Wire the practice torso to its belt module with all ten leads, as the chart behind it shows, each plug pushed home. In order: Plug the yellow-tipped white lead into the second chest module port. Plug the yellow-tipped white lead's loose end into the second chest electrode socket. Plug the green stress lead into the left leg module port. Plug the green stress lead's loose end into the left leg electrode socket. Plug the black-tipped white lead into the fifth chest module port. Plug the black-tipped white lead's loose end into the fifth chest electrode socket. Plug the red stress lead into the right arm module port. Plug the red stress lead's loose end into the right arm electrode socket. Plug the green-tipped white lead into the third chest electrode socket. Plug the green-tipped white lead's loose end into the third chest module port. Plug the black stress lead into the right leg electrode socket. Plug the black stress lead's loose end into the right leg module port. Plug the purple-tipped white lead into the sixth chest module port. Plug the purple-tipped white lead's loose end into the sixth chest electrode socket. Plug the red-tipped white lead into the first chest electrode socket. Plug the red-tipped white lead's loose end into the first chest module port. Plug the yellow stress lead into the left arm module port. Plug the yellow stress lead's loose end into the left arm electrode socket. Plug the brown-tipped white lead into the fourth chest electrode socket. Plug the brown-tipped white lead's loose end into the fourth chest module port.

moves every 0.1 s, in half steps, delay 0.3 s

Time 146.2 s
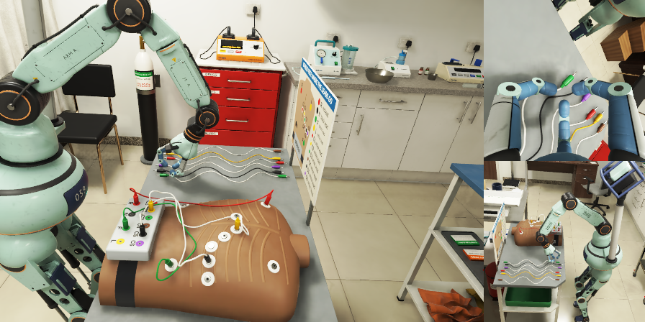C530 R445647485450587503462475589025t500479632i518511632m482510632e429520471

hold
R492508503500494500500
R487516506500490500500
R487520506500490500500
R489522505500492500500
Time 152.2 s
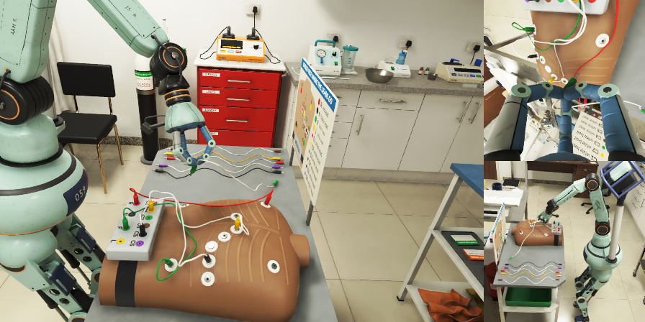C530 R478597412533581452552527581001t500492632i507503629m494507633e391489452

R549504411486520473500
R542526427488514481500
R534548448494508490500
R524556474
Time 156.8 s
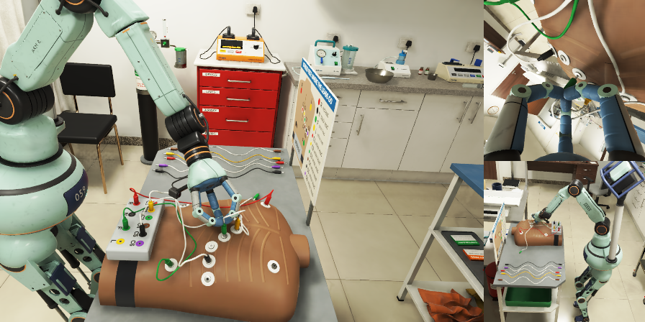C530 R495614382541562433577516562000t500492632i507503630m494507633e418508440

R502514499
R503516501
R503518501
hold
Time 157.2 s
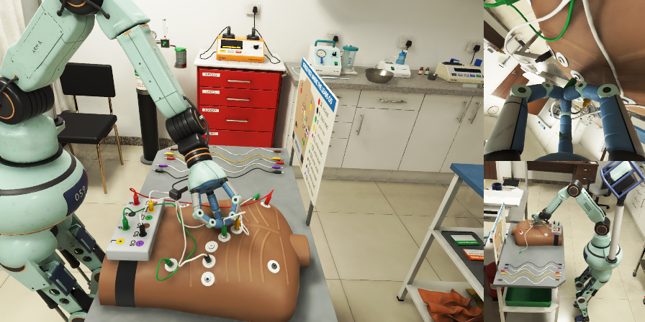C530 R495615382541562433577516562000t500492632i507503630m494507633e419508440

R502510499
hold
hold
hold
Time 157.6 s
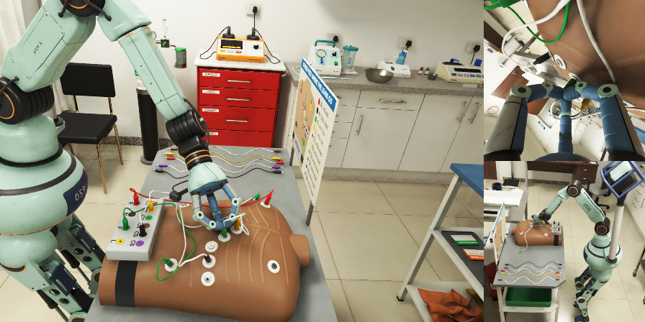C530 R495617382541562433577516562000t500492632i507503629m494507633e419509440

hold
hold
hold
hold
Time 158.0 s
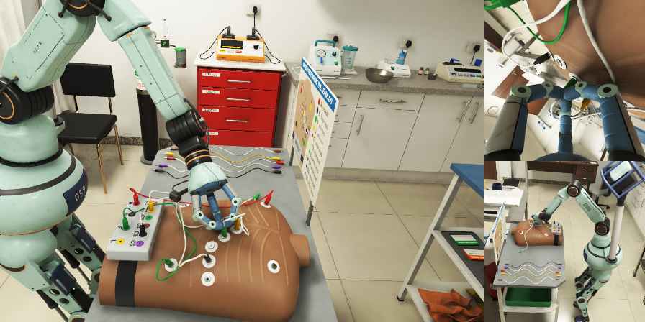C530 R495617382541562433577516562000t500492632i507503629m494507633e419509440

hold
hold
R503504501500500500500t500507495i495498496m510491491
R503500501t500500497i500501499m502496495
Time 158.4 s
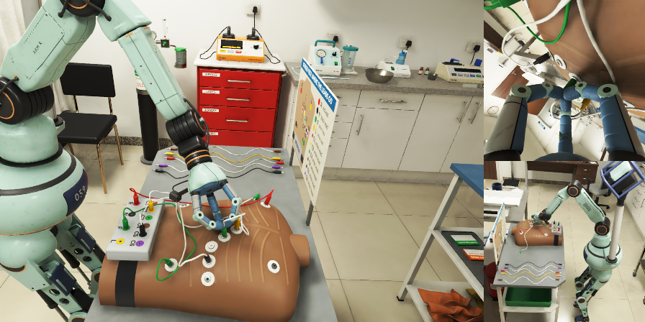C530 R495617382541562433577516562000t500492632i507503629m494507633e419509440

R503498501t500491500i508505502m492501498
R501496502t500488502i511507504m488504500
R497480507t500489501m488505501
R495462515503500501500t500495500i506504502m493504501
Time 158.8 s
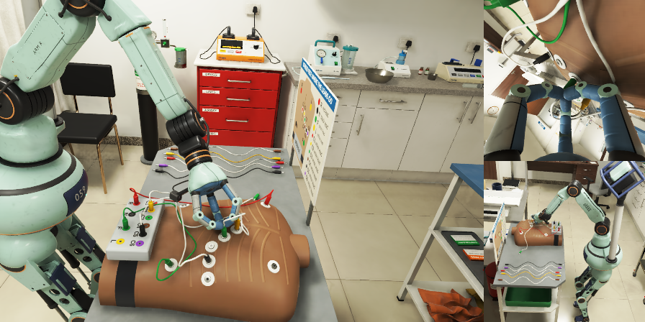C530 R496617382541562433577516562001t500491632i507503629m494506632e419509440

R497452533513504502500m498501500
R503454555524510501500
R515468578535514504500
R525486593546516507500
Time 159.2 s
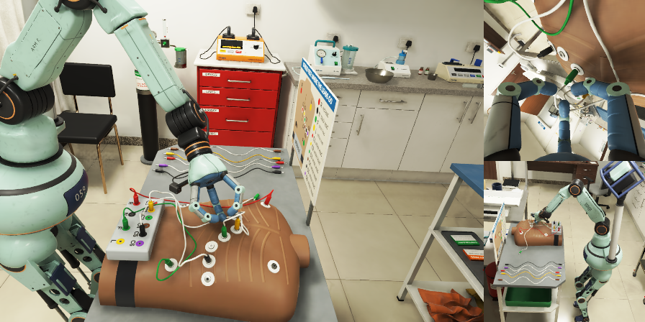C530 R495611385541563434577515562025t500479632i518510633m482510632e416506441

R531502596554518507500
R533514592557518505500
R532524590560518505500
R531530584560520505500
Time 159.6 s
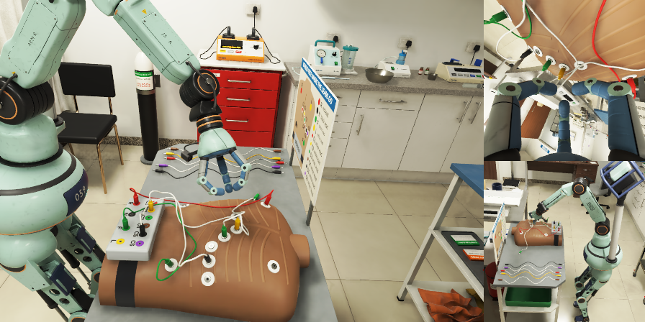C530 R498606403533580451583500555025t500479632i518511633m482510632e411501446

R530534578558520506500
R530540578560518505500
R531550577559518504500
R530558575557518505500
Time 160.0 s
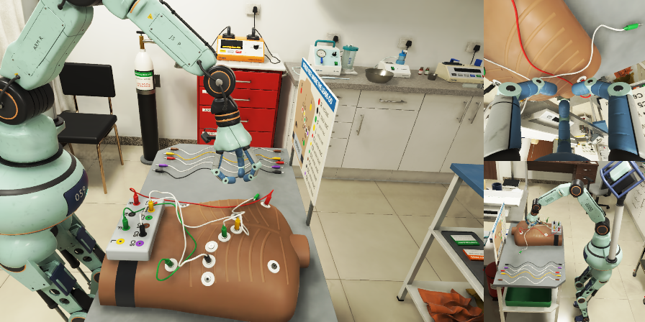C530 R505611422525596484591483538025t500479632i518511633m482510632e416505446

R529568574555518506500
R527574566550516504500
R520574556542514503500
R516570544529510501500
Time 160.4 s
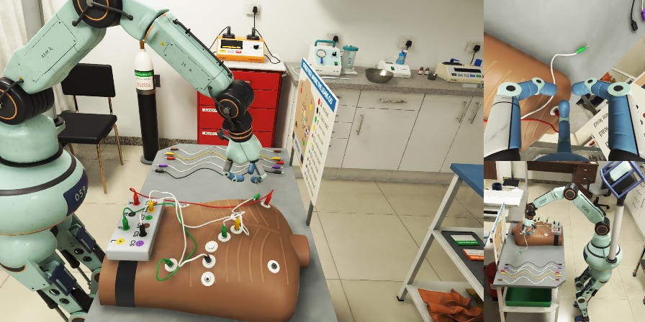C530 R512622440521595521595475516025t500479632i518511633m482510632e425514443

R511564533516506499500
R508556524
R507544515
R504532510
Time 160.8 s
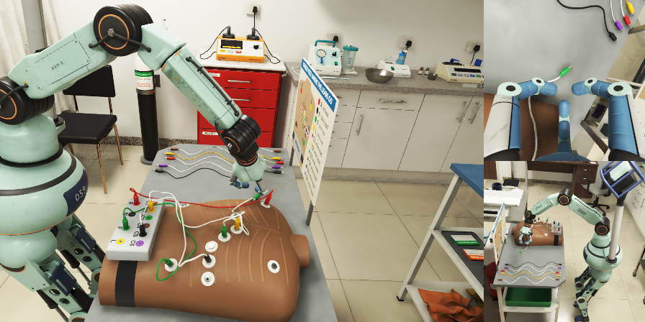C530 R516637452522588543597475501025t500479632i518511633m482510632e435528440

R501518506
hold
hold
hold
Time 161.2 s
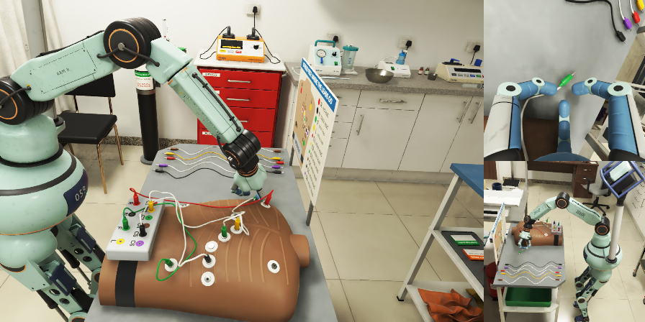C530 R518646455523587544597475500025t500479632i518511633m482510632e438534440

hold
R505510504500494500500
R508518509501490502500
R509524511501490502500
R508524509500494500500
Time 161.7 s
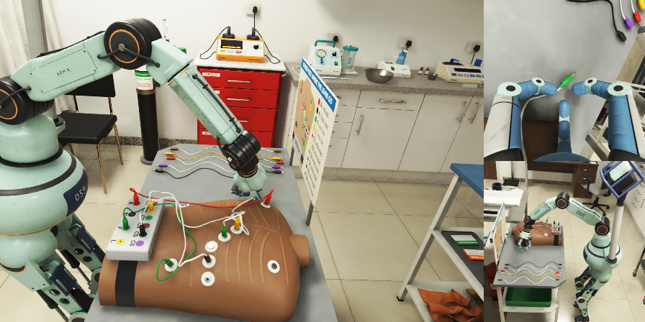C530 R518646456523587544597474501025t500479632i518511633m482510632e439535441

R504520507500496500500
R502514503
R500510500
hold
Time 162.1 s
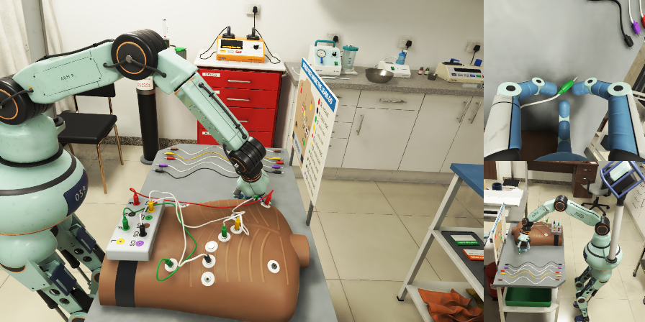C530 R519651458519587546597475507025t500479632i518511633m482510632e441541441

hold
R500502500t500505501i495497500m504498501
R502504499
R502506499
R501506502t500504500i495497499m504497500
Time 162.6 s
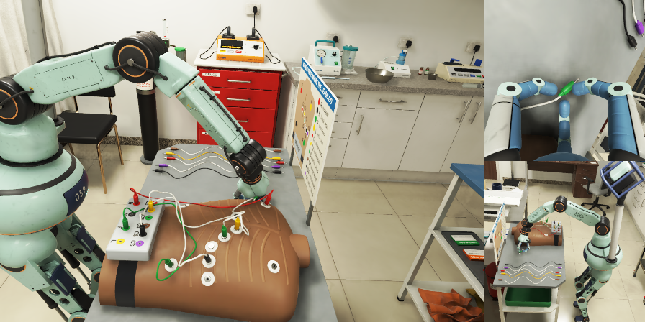C530 R519653458519587546597475507025t500480632i518510633m483510632e442542441

R501506502t500503500i495497500m504497500
R501508502t500504500m504497500
Rt500499500m504497500
Ri495497500m504497500
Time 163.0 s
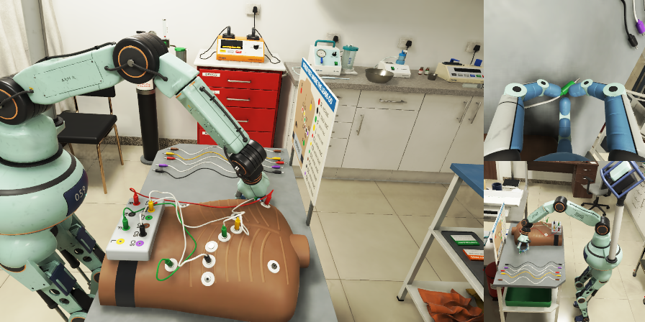C530 R520653458519587546597475507013t500486633i513508633m488507632e442543441

Rm504497500
R500510500t500503498i497499498m502499498
Rt500505497i494498496m504499496
Rt500505498
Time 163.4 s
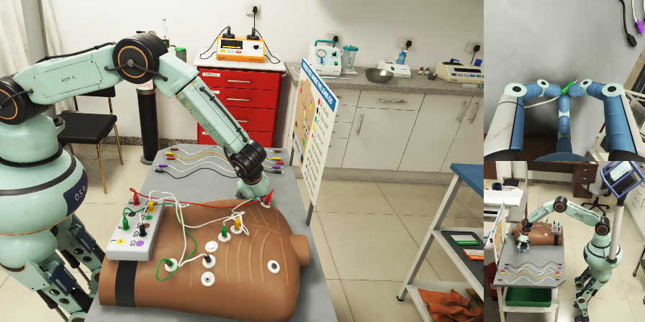C530 R520653458519587546597475507010t500485633i513507633m492504633e442543441

R500506500m504497497
R503498501i496498499
R503488501i498498500
R503480501499500498500i499499501
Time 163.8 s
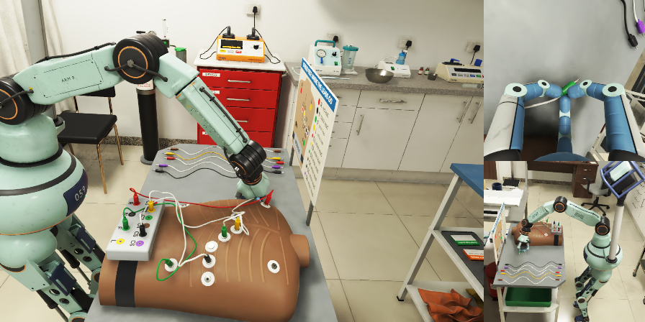C530 R520653458519587546597475507008t500487632i511507631m492506632e442543441

R500476500t500503498i497498499m504497497
R500476500t500504498i496498498m505496496
R500476500t500505497i496497497m506496495
R500480500t500505497i496497497m507495495
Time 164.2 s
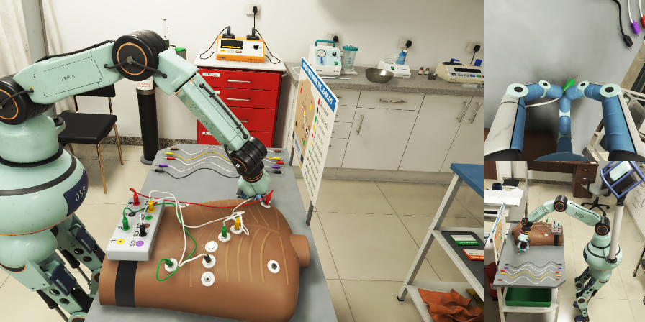C530 R520650458519587546596475507004t500488632i509505631m493505632e442541441

R500486500t500504498i497499499m506495496
Ri498500500m505495497
Rt500504498i497499499m506495496
R500500500t500505497i496498497m507494494
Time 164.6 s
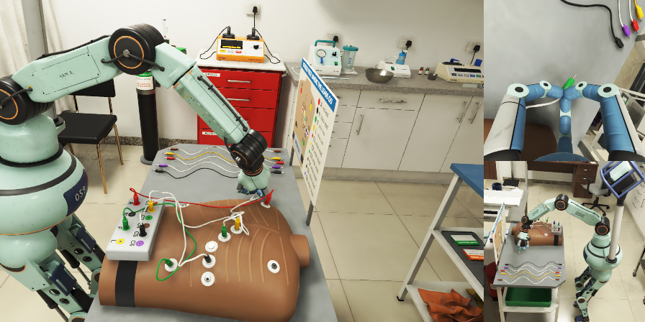C530 R520645458519587546596475507002t500489632i507503630m494506632e440538441

Rt500506497i495498497
hold
Rt500504497i497500498m506494495
Rt500505497i496499497m507493494
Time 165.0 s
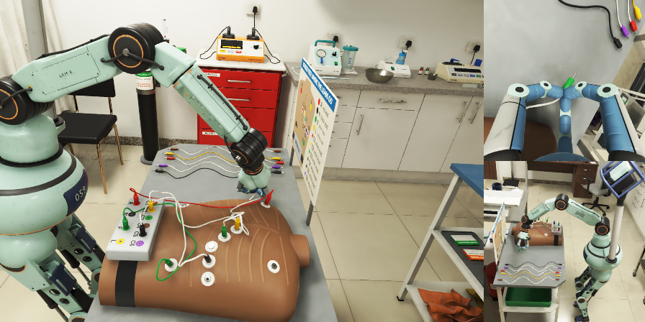C530 R520645458519587546596475507001t500490632i507503630m494506633e440537441

Rt500506497i495499497m508493494
R500498500
R499480498
R494460494499502503500t500505497i496499498m507493494
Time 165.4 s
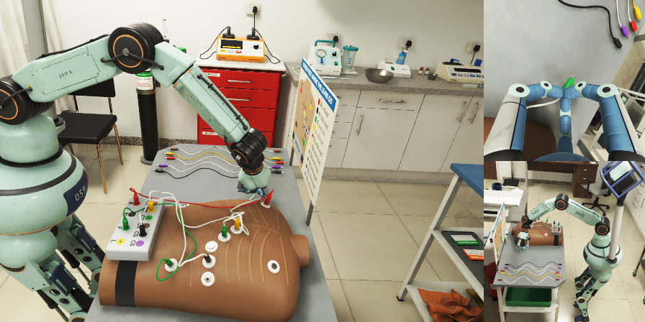C530 R520645458519587546596475507001t500490632i507503630m494506633e440537441

R485446488498508508500t500506496i495498497m508492493
R478434480495516515500
R469430472490526522500
R460430466488532531500t500507495i493497495m509492492
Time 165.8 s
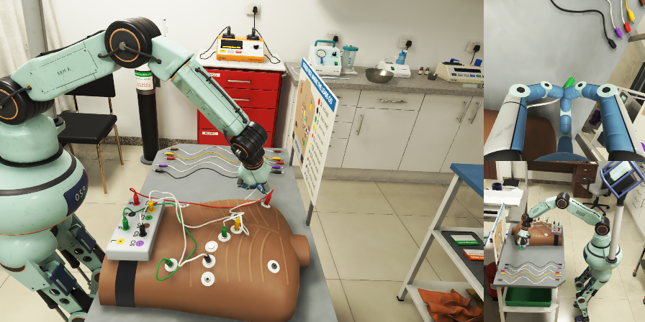C530 R519639457519587545597476506001t500490633i507503631m494506633e439534441

R455436462488536533500t500508495m510491491
R456446459488536533500t500508494i492496494m512491490
R456454459486536534500
R456458459486536534500
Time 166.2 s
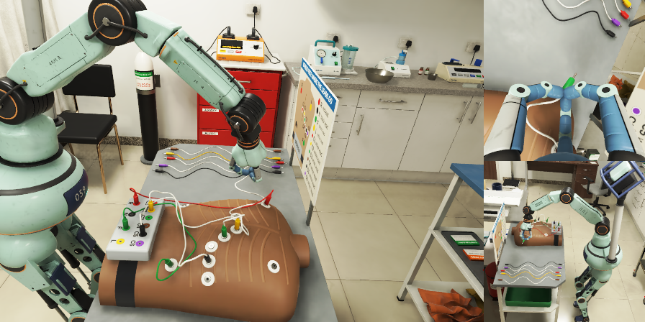C530 R511624450511593536599494486001t500490633i507503631m494506633e432523442

R457462461488536533500
R455466462488536533500
R457470461486536534500
R459472460486536534500
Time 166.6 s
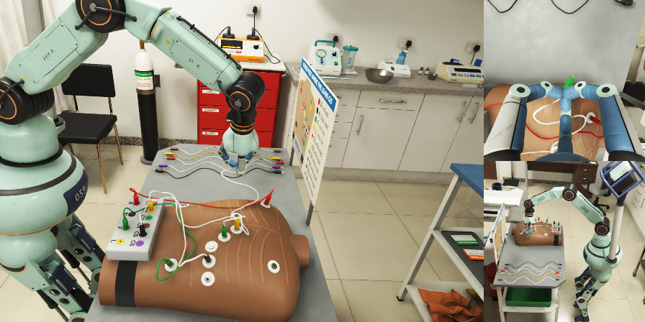C530 R501614441497596526590514459001t500491633i507502631m494506634e427516442

R457474461486538534500
R457476461488536533500
R456478459488536533500
R455478457488536533500
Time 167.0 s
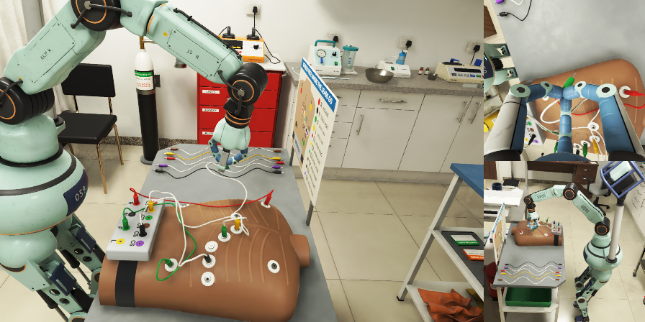C530 R491607432480596521570529434001t500491633i507502631m494506634e426515440

R455480457488536533500
R454480456488536533500
R450482453488536533500
R446482451488536533500
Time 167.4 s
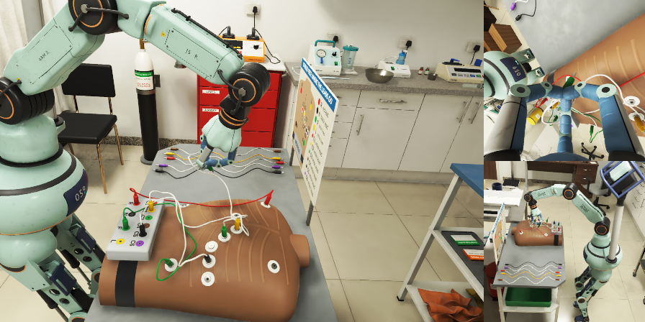C530 R481602423462590520540536416001t500491633i507502631m494506634e426517436

R445484449488534533500
R440486445488536533500
R434492439487534532500
R434504439489530528500
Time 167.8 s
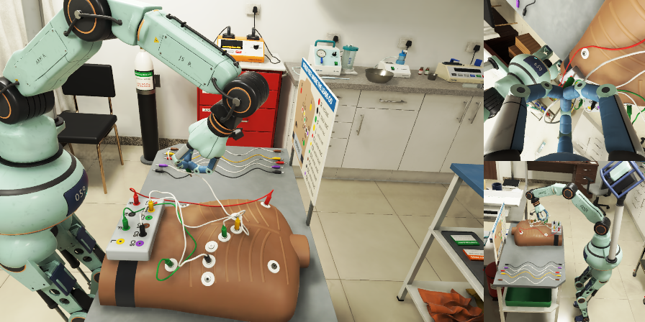C530 R469598413447581525506533406001t500491633i507502631m494506634e426519430

R446528451492524521500
R464550468495514515500t500507495i493497495m510491491
R482556483t500507496i494498496m509492492
R494552494t500506496m508492493
